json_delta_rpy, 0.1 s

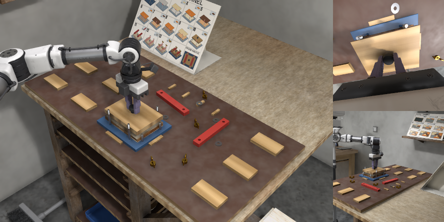R 742 -221 973, 0 1 -100, -40 -92 0, 27. Base. Camera -219 -718 1837, 72 28 -63, 36 -93 0

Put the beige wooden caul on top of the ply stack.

{"arm": {"position": {"x": 0.1, "y": -0.4, "z": -4.7}, "grip": 0.00}}
